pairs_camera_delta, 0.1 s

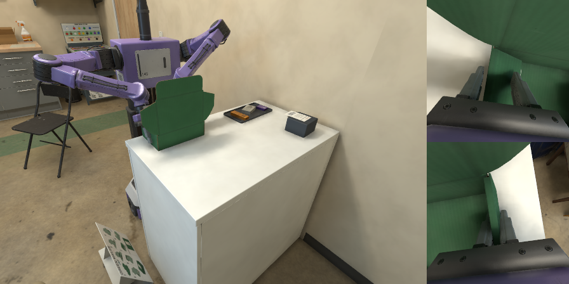R -271 -10 980, 24 95 18, -77 30 -56, 13. L -90 -111 1077, 28 95 12, -78 30 -55, 52. Base. Camera 1442, 4 -85 -52

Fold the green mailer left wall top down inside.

R: position x=+1 y=+1 z=+0 rotation rx=-0.7 ry=-0.4 rz=-0.8 grip=-7 | L: position x=+0 y=+27 z=+15 rotation rx=+0.4 ry=-0.1 rz=-0.7
